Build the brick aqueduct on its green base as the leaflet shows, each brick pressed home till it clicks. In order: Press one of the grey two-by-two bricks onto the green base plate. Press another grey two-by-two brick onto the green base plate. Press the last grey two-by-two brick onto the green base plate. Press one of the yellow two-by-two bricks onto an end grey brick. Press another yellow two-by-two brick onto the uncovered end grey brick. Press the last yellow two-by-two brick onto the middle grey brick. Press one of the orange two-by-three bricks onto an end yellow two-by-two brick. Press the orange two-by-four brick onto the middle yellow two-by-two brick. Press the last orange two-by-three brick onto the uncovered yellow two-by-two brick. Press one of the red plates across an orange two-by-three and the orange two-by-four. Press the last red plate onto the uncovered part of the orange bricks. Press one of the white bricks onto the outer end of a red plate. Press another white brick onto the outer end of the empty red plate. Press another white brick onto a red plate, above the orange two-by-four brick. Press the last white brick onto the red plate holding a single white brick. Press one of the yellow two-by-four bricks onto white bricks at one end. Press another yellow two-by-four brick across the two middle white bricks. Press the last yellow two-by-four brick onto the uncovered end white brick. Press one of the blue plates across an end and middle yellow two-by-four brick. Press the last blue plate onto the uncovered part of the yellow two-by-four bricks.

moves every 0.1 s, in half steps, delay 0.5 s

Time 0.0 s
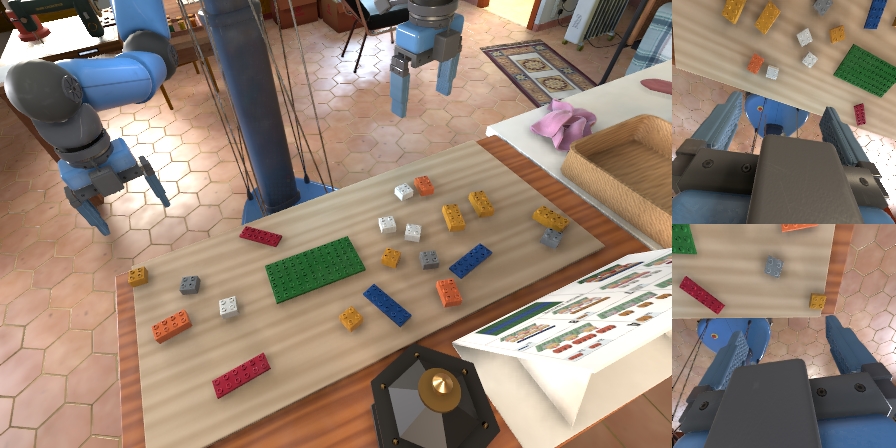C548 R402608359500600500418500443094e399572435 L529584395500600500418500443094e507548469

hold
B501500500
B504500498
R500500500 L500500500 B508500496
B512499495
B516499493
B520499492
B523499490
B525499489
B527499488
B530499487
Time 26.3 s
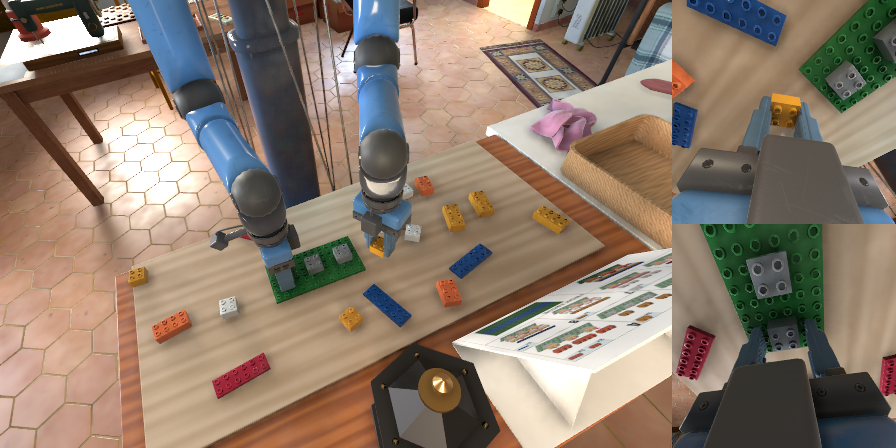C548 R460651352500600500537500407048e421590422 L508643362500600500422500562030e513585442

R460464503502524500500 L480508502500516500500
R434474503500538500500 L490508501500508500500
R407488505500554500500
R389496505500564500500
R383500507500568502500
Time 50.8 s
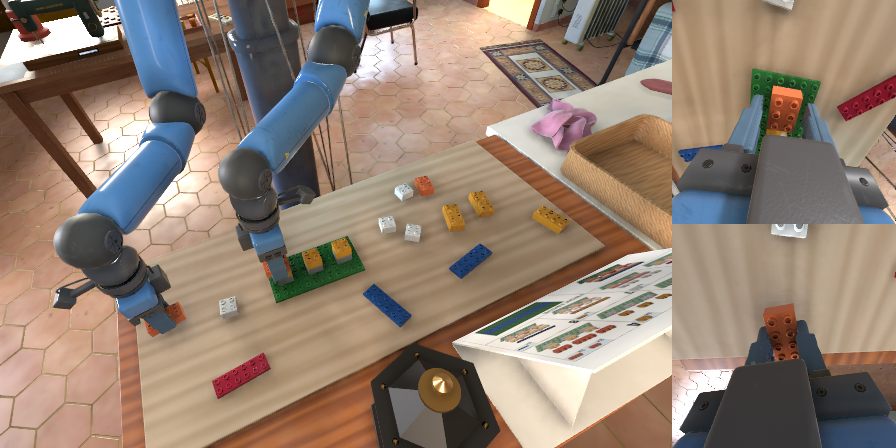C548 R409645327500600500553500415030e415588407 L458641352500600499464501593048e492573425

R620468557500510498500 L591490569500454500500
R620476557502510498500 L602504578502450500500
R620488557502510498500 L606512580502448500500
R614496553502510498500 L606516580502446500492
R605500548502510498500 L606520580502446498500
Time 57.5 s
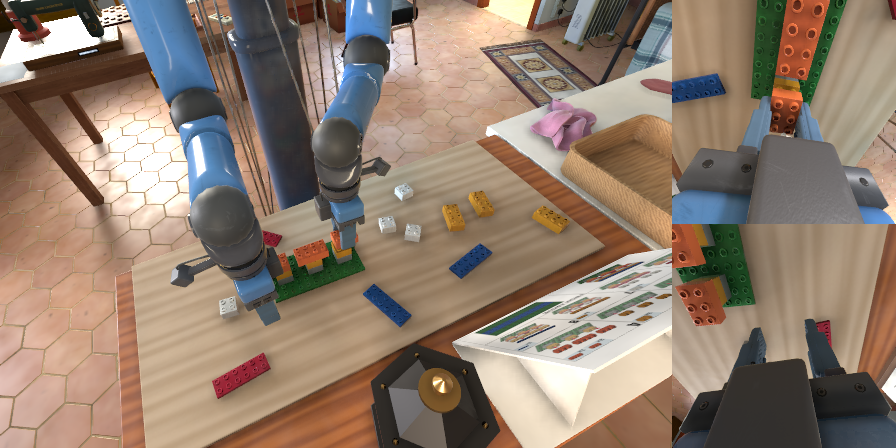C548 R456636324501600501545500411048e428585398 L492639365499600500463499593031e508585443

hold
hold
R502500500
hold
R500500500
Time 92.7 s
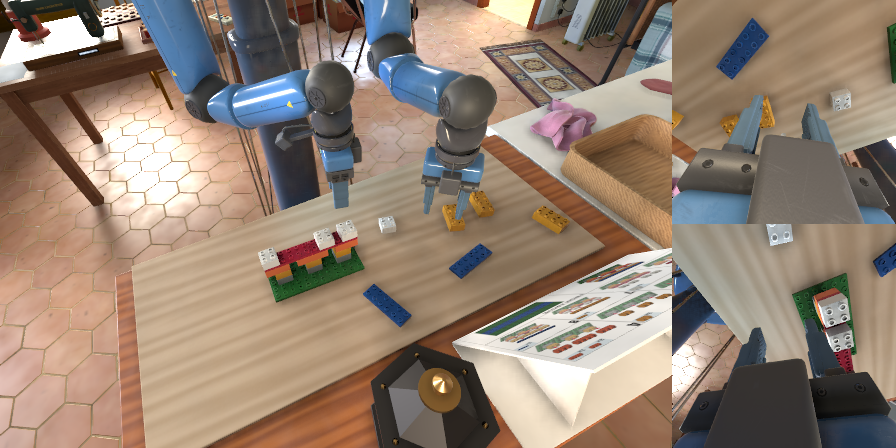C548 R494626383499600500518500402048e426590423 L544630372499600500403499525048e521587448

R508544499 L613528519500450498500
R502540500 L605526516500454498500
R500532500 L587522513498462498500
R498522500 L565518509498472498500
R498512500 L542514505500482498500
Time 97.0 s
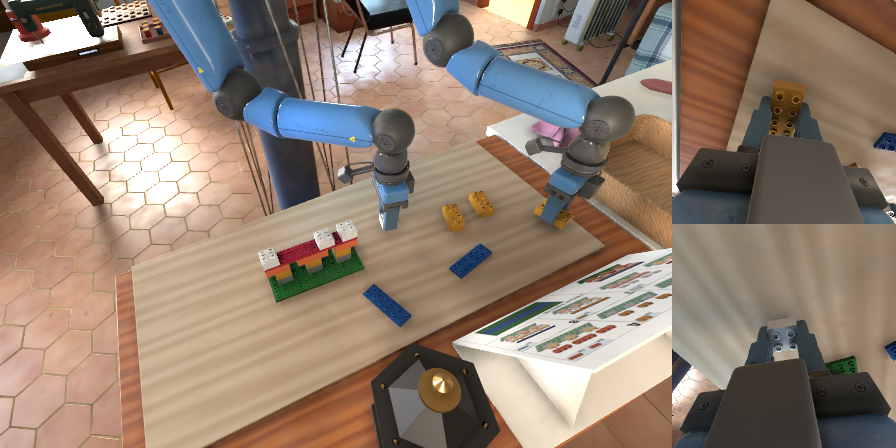C548 R516648384500600500518500402030e443586417 L603647382500600500421500439030e548577439

hold
R500492502
R500484500
R498472500
R496462498
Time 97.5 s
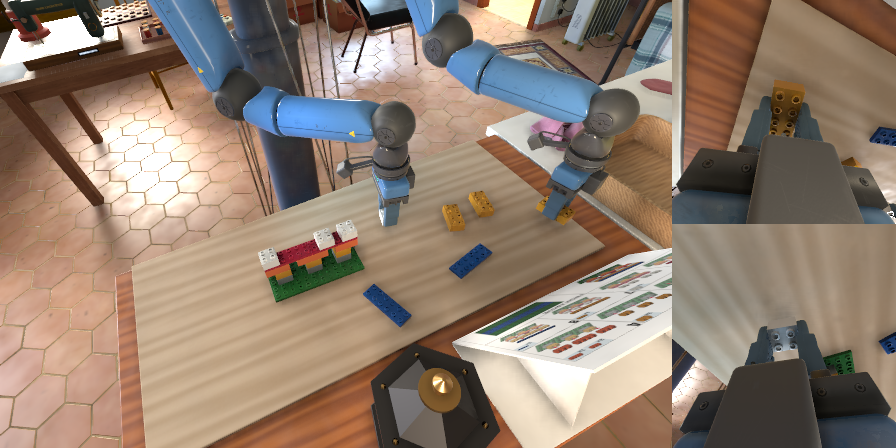C548 R516645384500600500518500402030e443586417 L603645382500600500421500439030e548577439

R487454493500498500500
R473448486
R454446474500494500500
R437448465500492500500
R427454458500492500500
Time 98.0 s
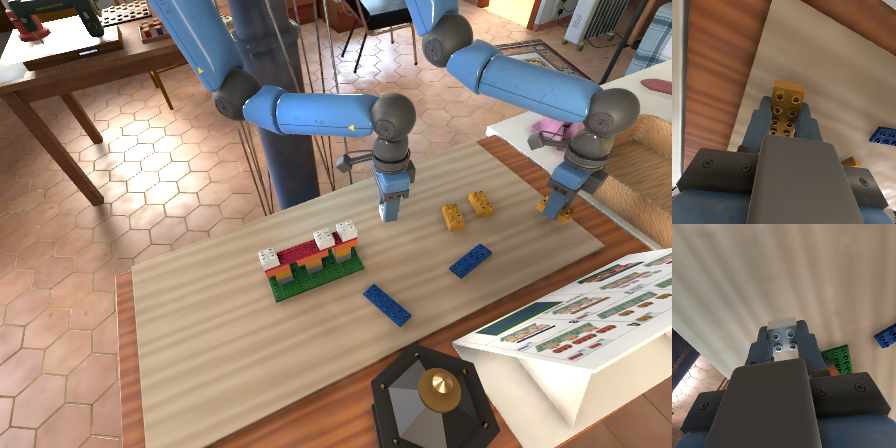C548 R515640384500600500518500402030e443586417 L603645382500600500421500439030e548577439

R423466456500492500500
R421484454500490500500
R419500454500490502500
R419508456500490502500
R423508456500490500500
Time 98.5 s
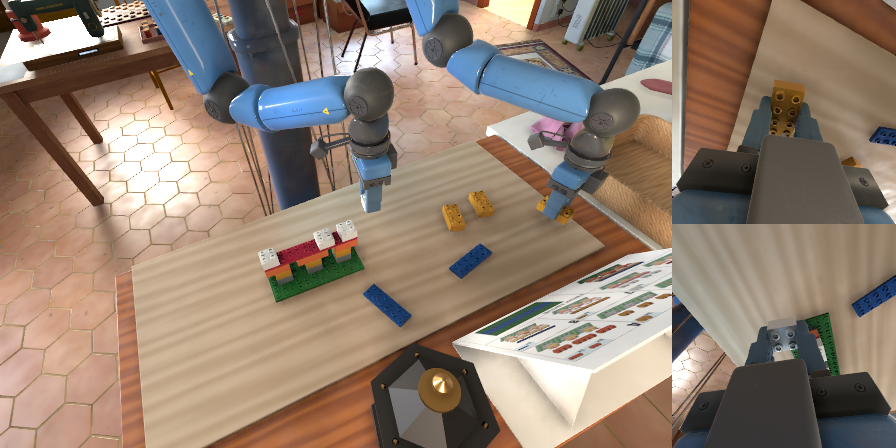C548 R506627378501600500522500402030e438587417 L603645382500600500421500439030e548577439

R429510458500492500500
R437516463498494502500
R450528472498494502500
R465534481
R479528488500498500500
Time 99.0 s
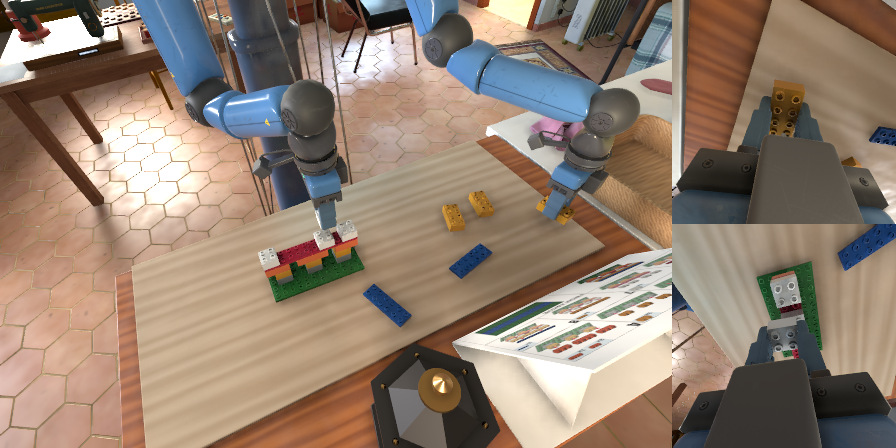C548 R482624365501600501531500405030e428589418 L603645382500600500421500439030e548577439

R490520495
hold
R498502500
hold
hold
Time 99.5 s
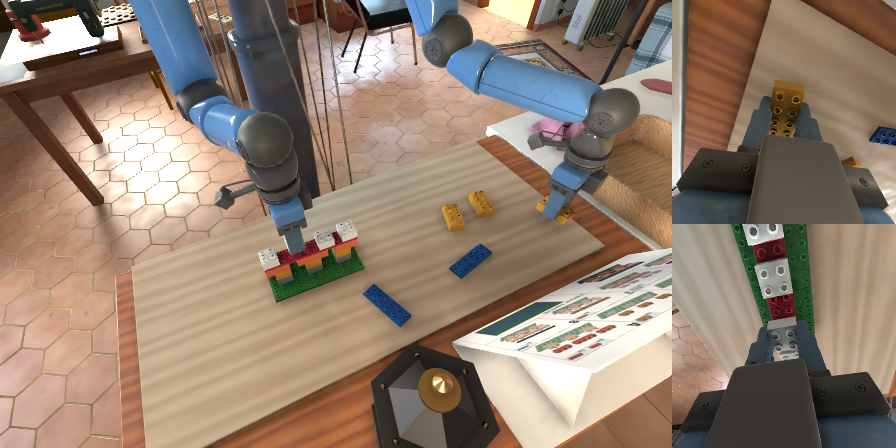C548 R469630357501600500536500407030e423590420 L603645382500600500421500439030e548577439

hold
R500500500
R500504498
R500506498
R500504500
R500504500
R500506500
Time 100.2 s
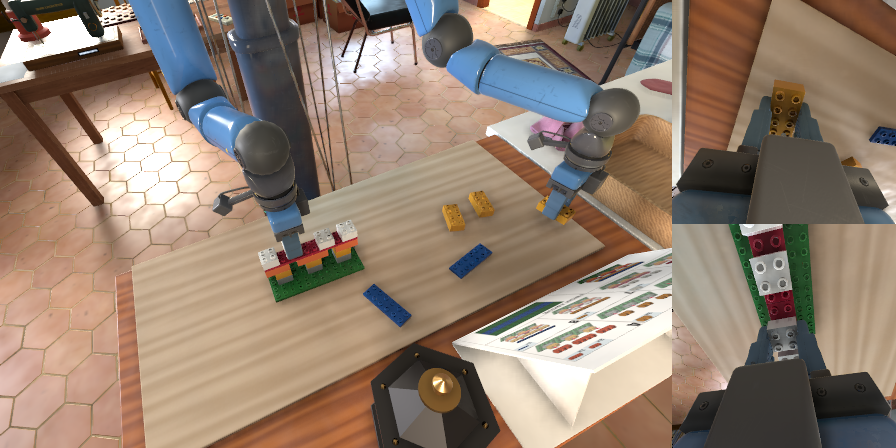C548 R467632356501600501536500407030e422590420 L603645382500600500421500439030e548577439

R500508500
R500508500
R500512500
R500516500
hold
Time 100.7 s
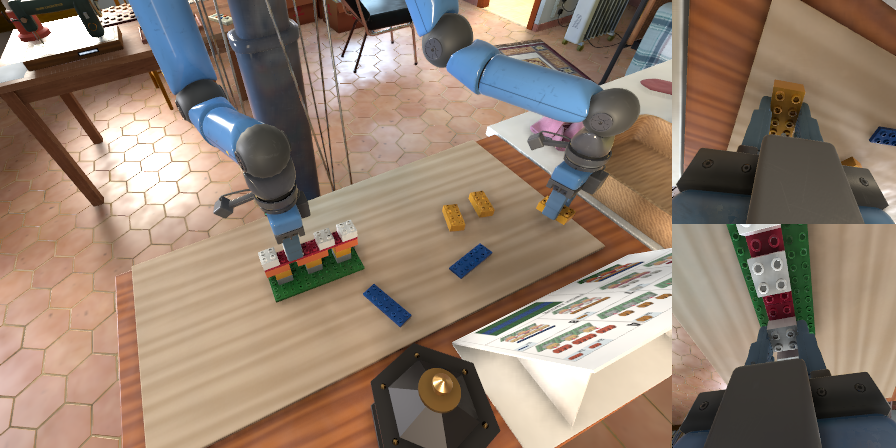C548 R467634356501600501536500407030e422590420 L603645382500600500421500439030e548577439

hold
R500506500
R500502500
hold
hold
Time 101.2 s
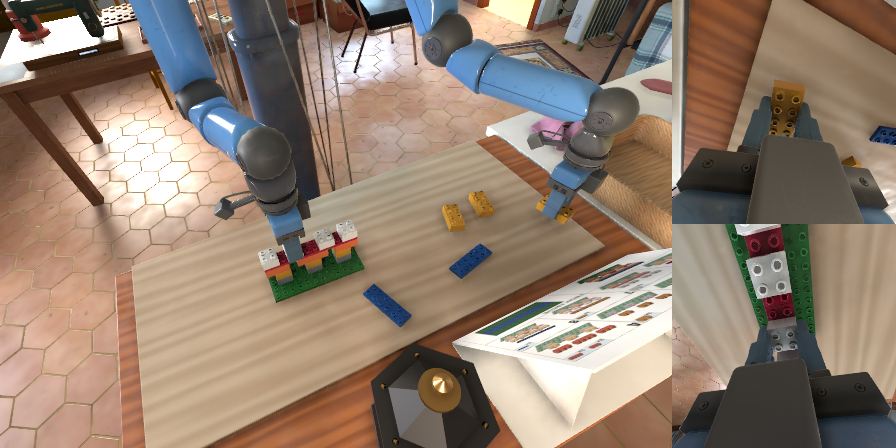C548 R467635356501600500537500407031e422590420 L603645382500600500421500439030e548577439

hold
R500500500
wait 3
R500500500500500500518 L492498499500502500500
L482494497500506500500
L455490490500516500500
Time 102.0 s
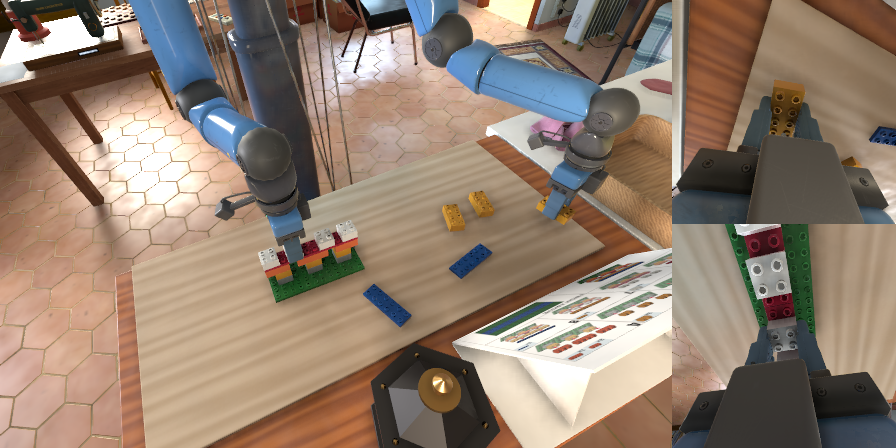C548 R467635356501600500536500407030e422590420 L603645382500600500421500439030e548577439

L425486484500528500500
L397480480500538500500
R498496500 L379476477500544500500
R498484502 L372476474500546500500
R498470502 L370474474500548502500
R494462500 L372472474500548502500
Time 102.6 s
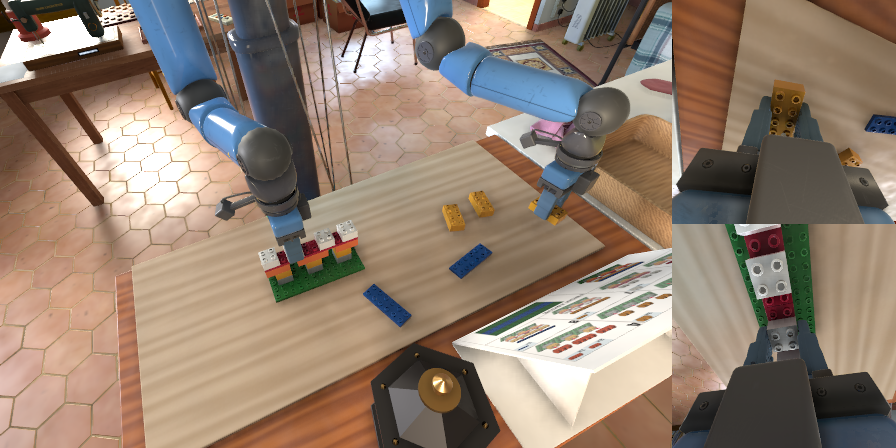C548 R467635356501600500537500407040e422590420 L596643381500600500416500446030e545579441

R482464497 L372472474500548502500
R452478492500498502500 L370472472502548502500
R421494490 L370472472502548500500
R393504486 L368472472500548500500
R375508482 L368474474500548502500
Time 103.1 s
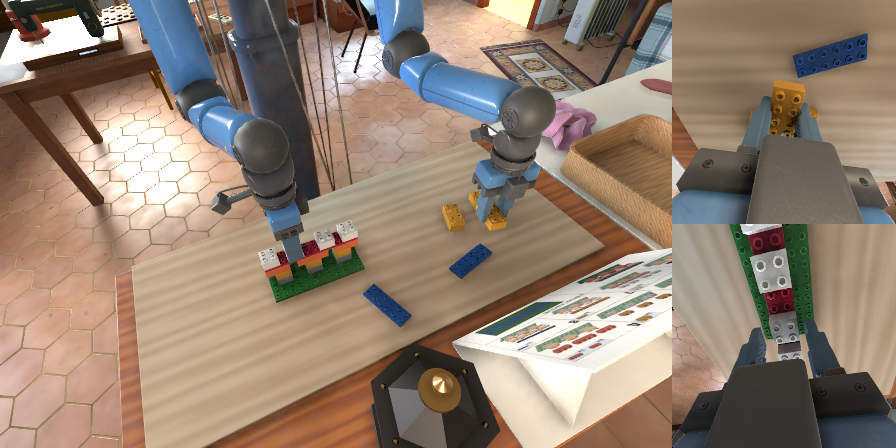C548 R467630356501600500537500407048e423590420 L563637374501600499401500487030e529585446

R377516482 L370478474500548502500
R389524485 L370482472500548502500
R413528487 L372488472500548502500
R438528491 L372492472500548502500
R464522493 L370496472500548502500
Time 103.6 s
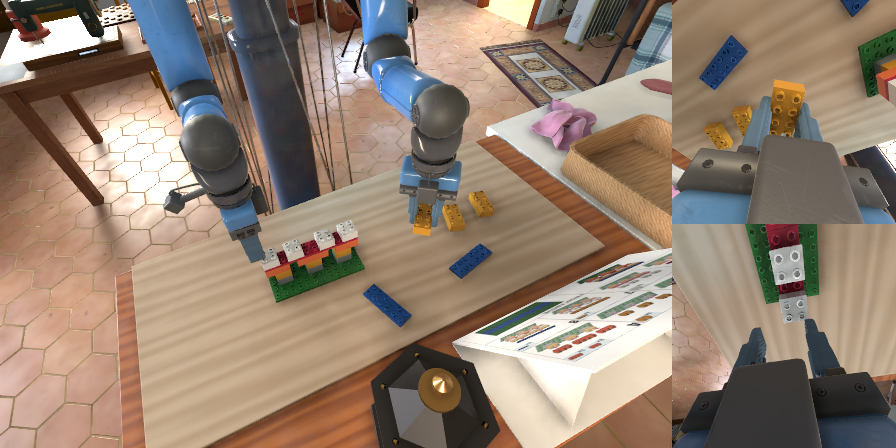C548 R447627353501600500537500407048e419591423 L527629367501600500405501532030e519586445

R482514497 L372498472500548502500
L384498475500544500500
R498502500 L397500478498538500500
L419504484498530502500
L443506490500520502500
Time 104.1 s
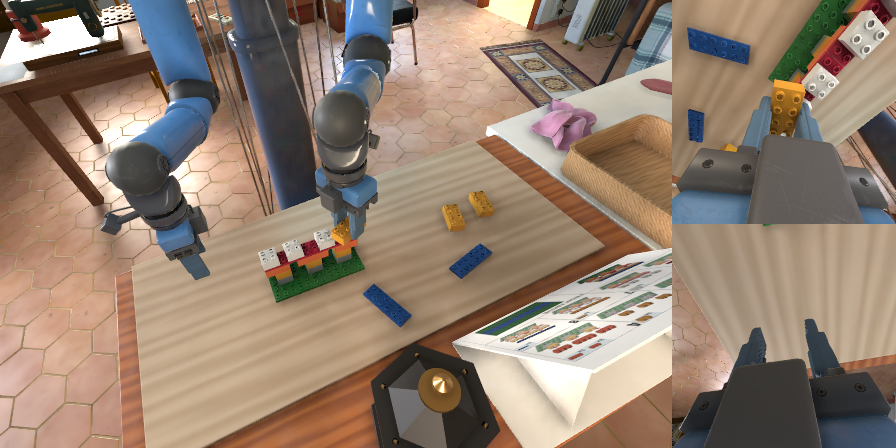C548 R423634350501600501537500407048e417591427 L491625359500600500430500571030e508583437

L466508493500512502500
L486508497
L496506500500502500500
hold
hold
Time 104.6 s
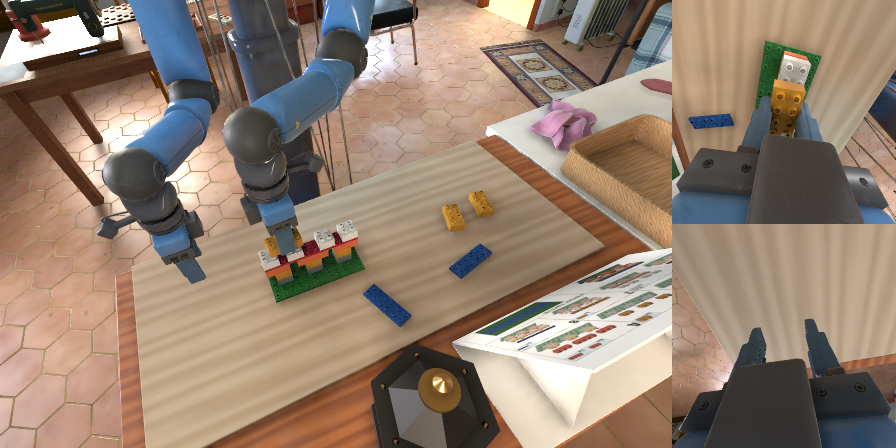C548 R421635349500600500537500407048e416591427 L463626354500600500459500591030e495576428

L502502500
L502504500
L502504500
L500504500
L500506500
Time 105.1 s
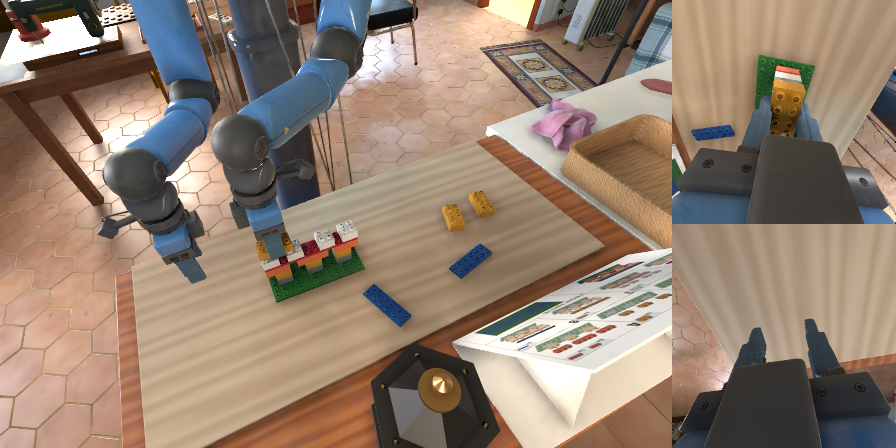C548 R421635349500600500537500407048e416591427 L460628353500600500463500593030e493574426

L500506500
L500508500
L500512500
L500518500
L500522500
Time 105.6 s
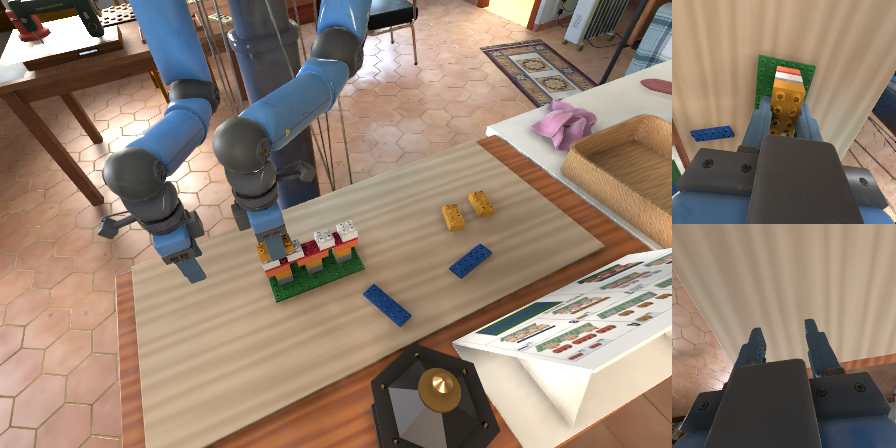C548 R421635349500600500537500407048e416591427 L460629353500600500463500593030e493574426

L500524500
hold
L502514500
L502510500
R500500498 L500506500
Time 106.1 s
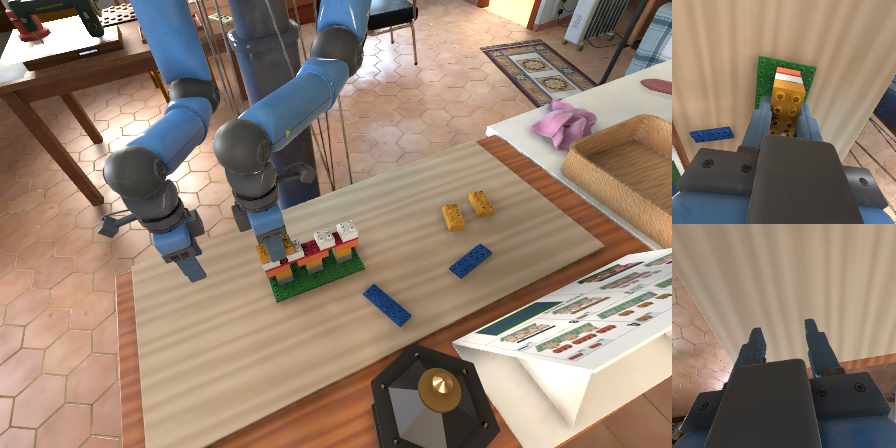C548 R422635350500600500537500407048e416591427 L460630353500600499463501593030e493574426

L500502500
hold
hold
L500504500
L500506500
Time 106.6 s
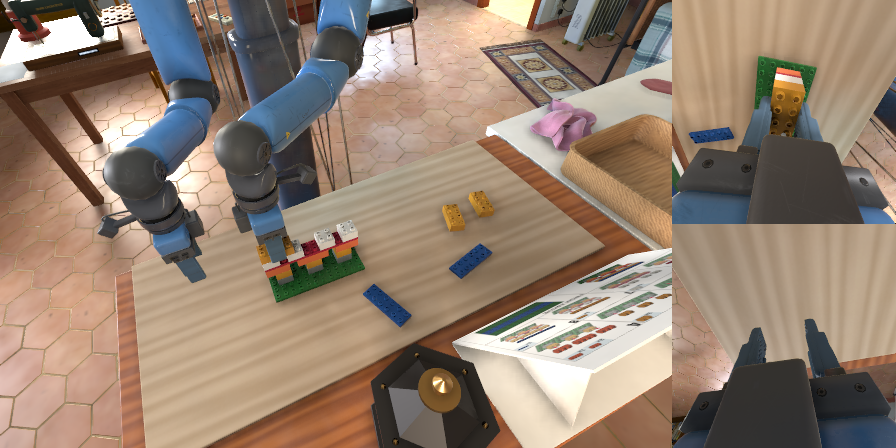C548 R421635349500600500537500407048e416591427 L460630353500600500463500593030e493574426

L500512500
L500518500
L500522500
L500528500
hold
hold
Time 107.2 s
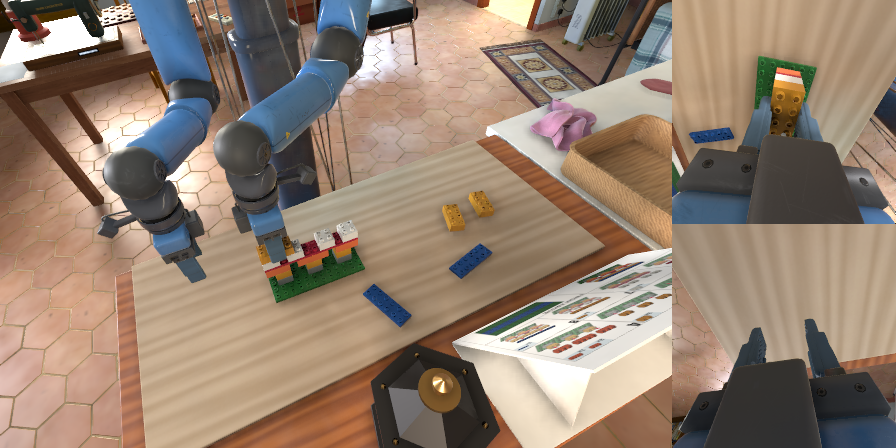C548 R421635349500600500537500407048e416591427 L460630353500600500463500593030e493574426

L502524500
L502520500
L500516500
L500510500
L500506500
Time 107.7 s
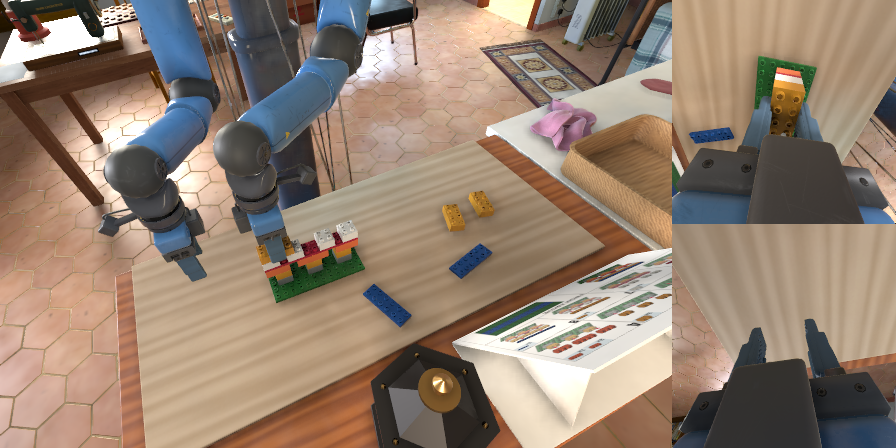C548 R422635350500600500537500407048e416591428 L460630353500600500463500593030e493573425

L500502500
hold
hold
L500502500500500500518
hold
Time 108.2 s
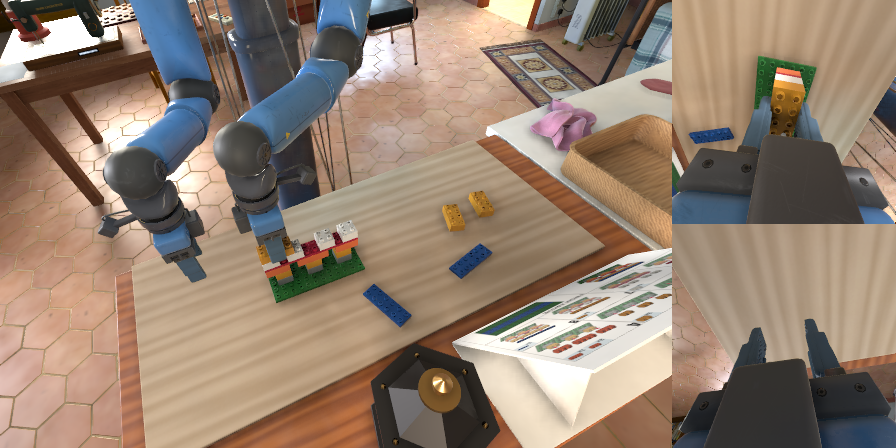C548 R421635350500600500537500407048e416591428 L460630353500600500463500593030e493574426

hold
hold
L500496500
L500484500
L502470502
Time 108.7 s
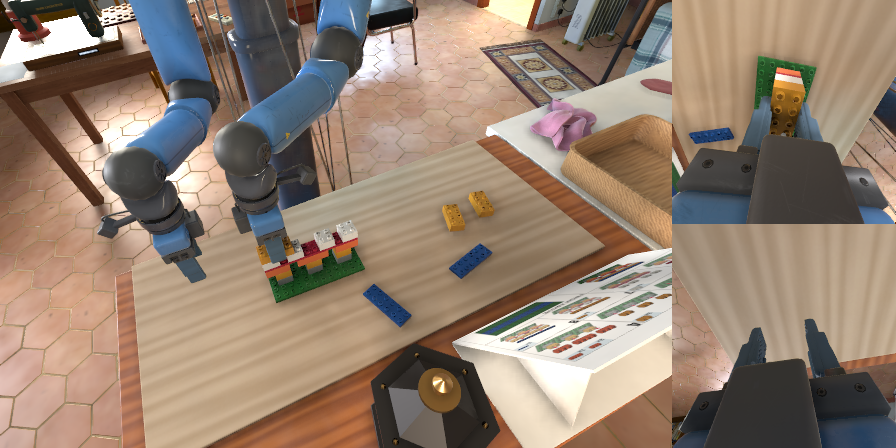C548 R421635349500600500537500407048e416591427 L460630353500600500463500593032e493574426

L508462503500498500500
L517462507500494500500
L541476515500484500500
L568492525500474500500
L594498535500464500500
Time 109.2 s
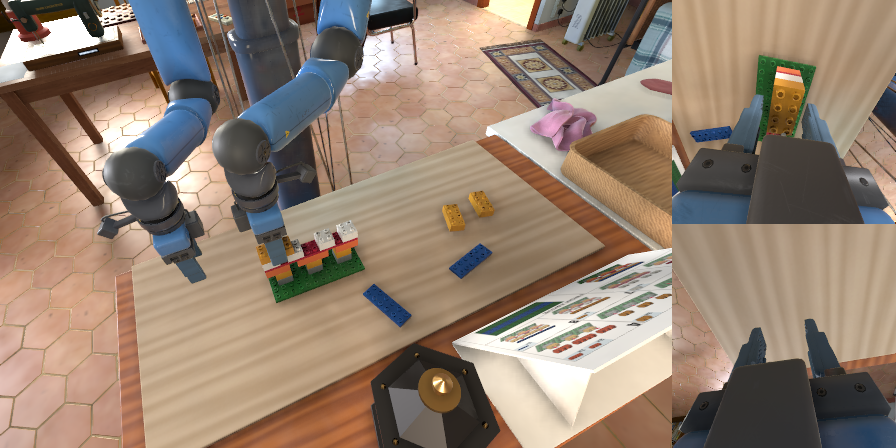C548 R421635349500600500537500407048e416591427 L460628353500600500463500593048e493574426

L609502543500456500500
L617508545502454500500
L619514543502454500500
L619522543500452498500
L619532545500452498500
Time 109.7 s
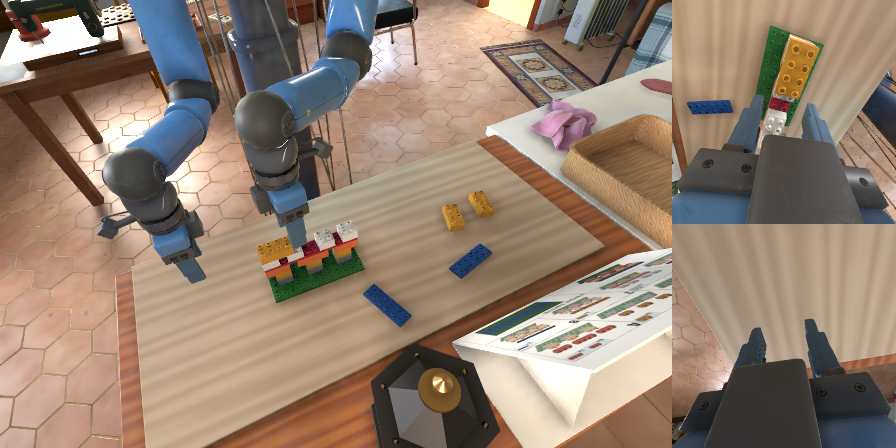C548 R421635349500600500537500407048e416591427 L472621357499600499449500586048e498578430

L619538545500454498500
L619542543500454498500
L619544543500452498500
L617544543500454500500
L607544540502458500500
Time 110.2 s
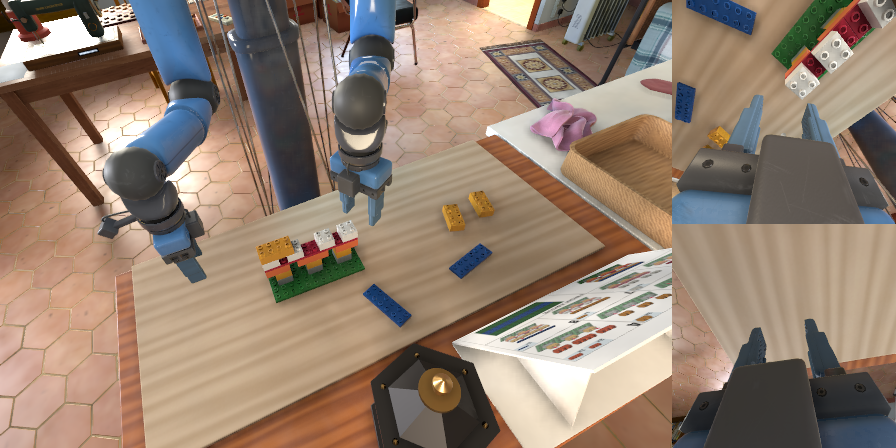C548 R422635349500600500537500407048e416591428 L504625369499600499417500555048e511586445

L596542535502462498500
L576538526500470498500
L553532518500480498500
L531524510500488498500
L516514505
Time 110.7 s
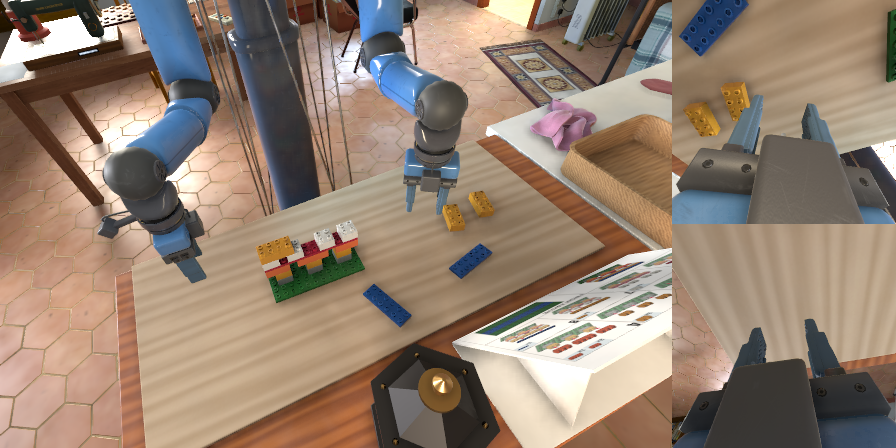C548 R422635349500600500537500407048e416591428 L536637381499600500401499515048e518589458

hold
L500502500
hold
L500500500500498500500
hold
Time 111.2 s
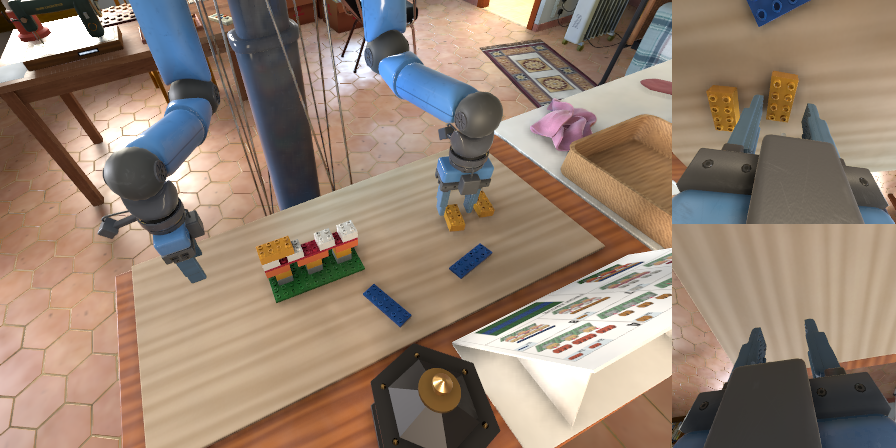C548 R422635349500600500537500407048e416591428 L552645387500600500400500493048e520590460

hold
L500504500
L502512500
L502522500
L500526500
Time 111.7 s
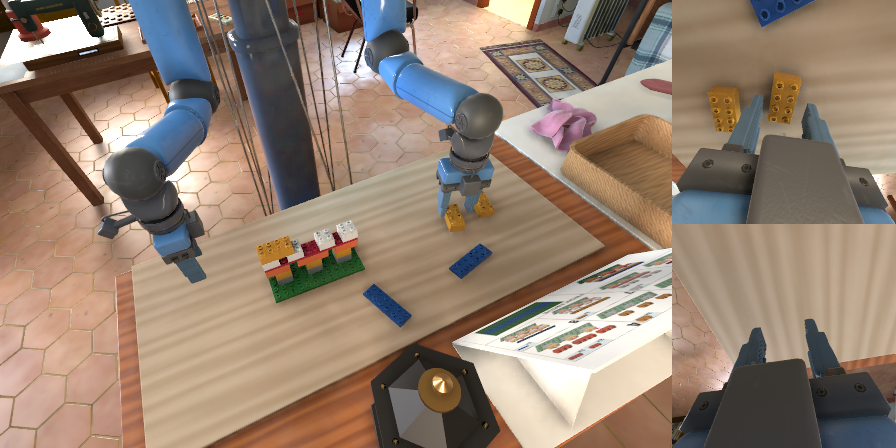C548 R421635349500600500537500407048e416591428 L552646387500600500400500493048e520590460

L500524500
L500516500
L500508500
hold
hold
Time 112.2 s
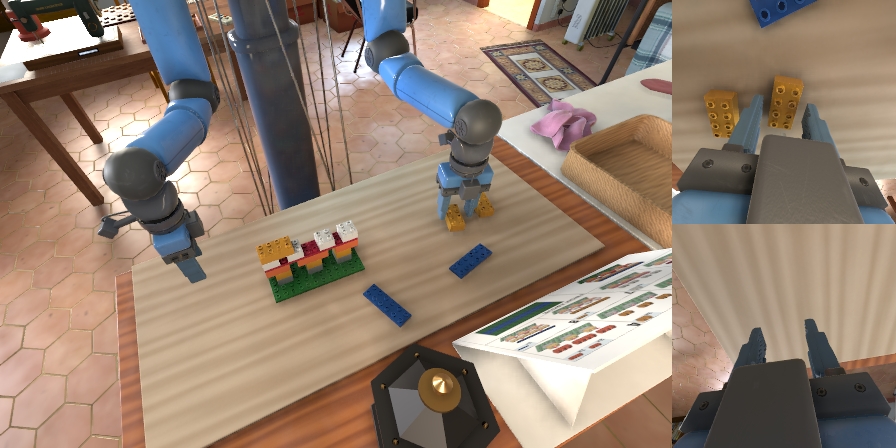C548 R421635349500600500537500407048e416591428 L553650387500600500400500493048e521590460

L500498500500500500460
L500498500500500500460
L500500500500500500460
hold
L500500500500500500460
L500498500500500500469
hold
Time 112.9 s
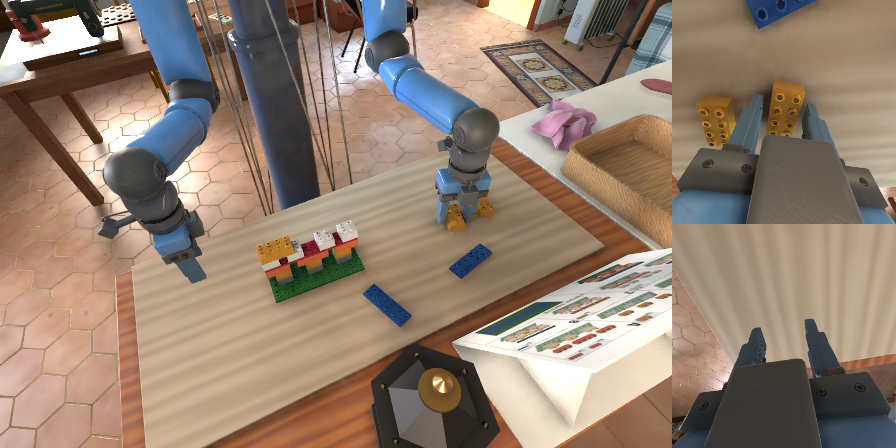C548 R421635349500600500537500407048e416591428 L553653387500600500400500493048e521590460

L500492500
L500484500
L500474502
L500470502
L500474500
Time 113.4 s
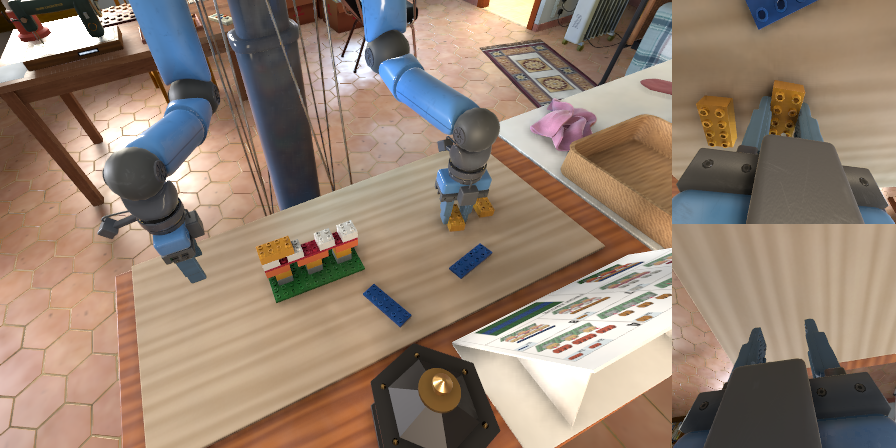C548 R421635349500600500537500407048e416591428 L553653387500600500400500493030e521590460

L500482500
L500490500
hold
hold
hold
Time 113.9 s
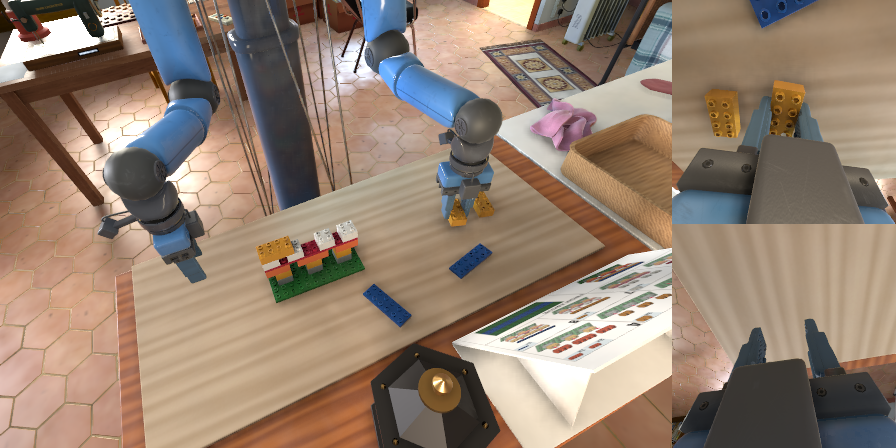C548 R421635349500600500537500407048e416591428 L553647387500600500400500493030e520590460

L494492498500504500500
L482482495500508500500
L459470485500518500500
L434460477500530500500
L410452467500542500500
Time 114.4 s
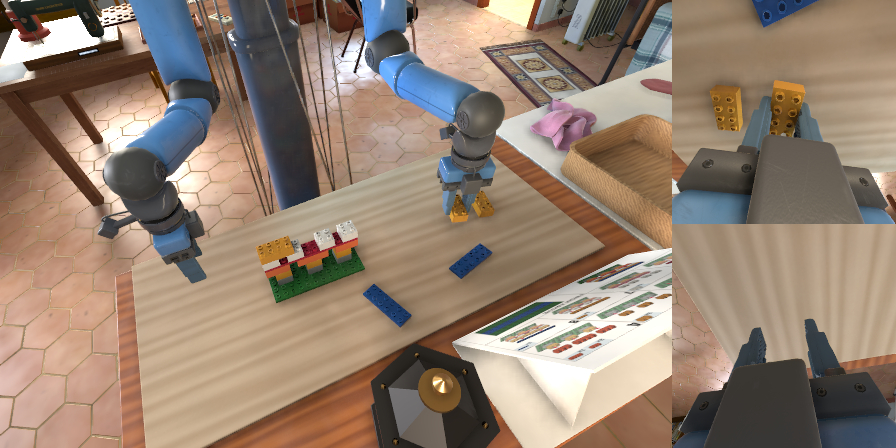C548 R422635349500600500537500407048e416591428 L553645387500600500400500493030e521590460

L393448462500552500500
L387448459500554502500
L385452457500554502500
L385460457500554502500
L385468457500556502500
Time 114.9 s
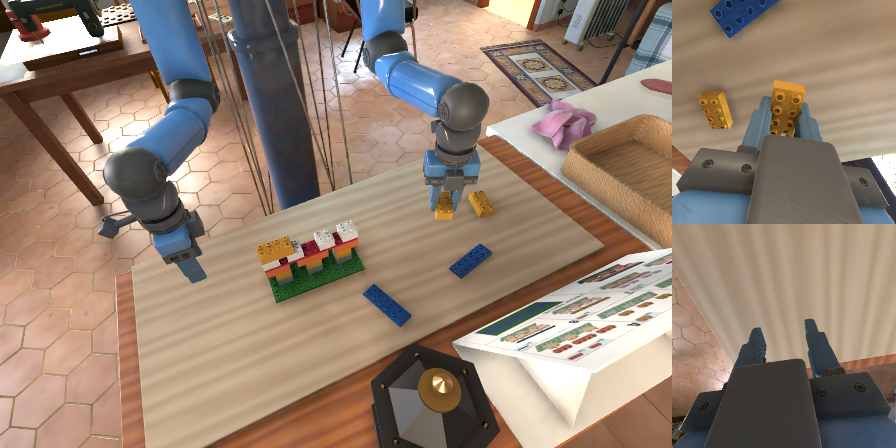C548 R422635349500600500537500407048e416591428 L544639384500600500400500507030e519590459

L385482459500556502500
L387494459500554502500
L395504462500550500500
L406510465500544500500
L428514472500534502500
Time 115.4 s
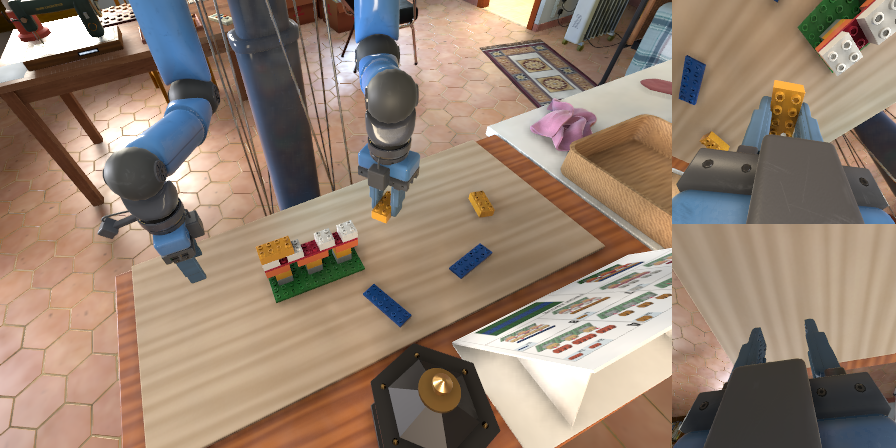C548 R422635349500600500537500407048e416591427 L510625372500600500419500559030e514588450

L449514482498524502500
L471512490498514502500
L488508495500506500500
L496504498500502500500
hold
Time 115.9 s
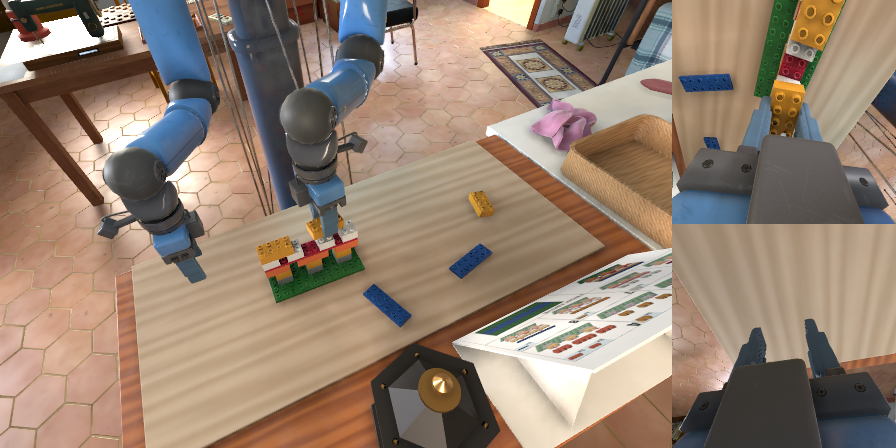C548 R421635349500600500537500407048e416591428 L482625361500600500454500589030e504583437

hold
hold
L498500500
L496502500
L496502498
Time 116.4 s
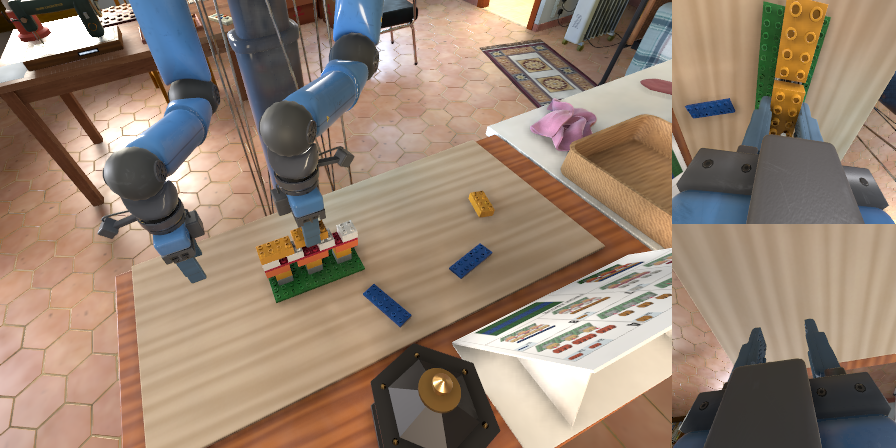C548 R422635349500600500537500407048e416591428 L476628359500600500463500593030e501581434

L496502498
L498504500
L500504500
L500506500
L500506500
L500506502
L500508502
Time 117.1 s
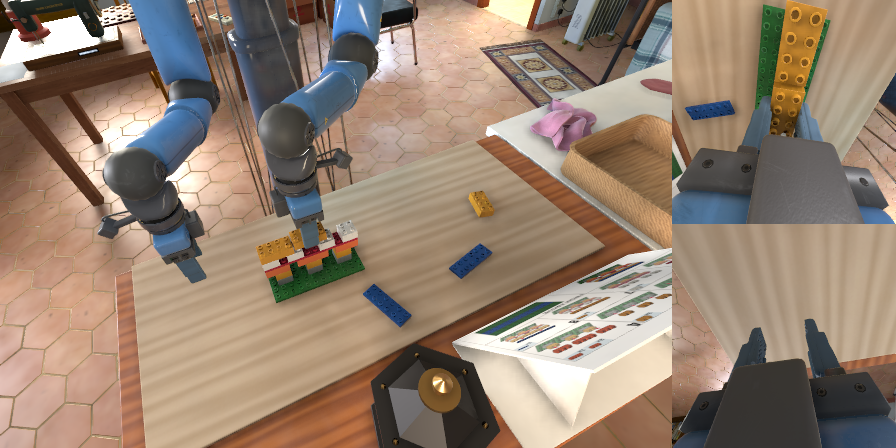C548 R421635349500600500537500407048e416591428 L475628359500600500463500593030e501580434

L500512502
L500516502
hold
hold
L502506502
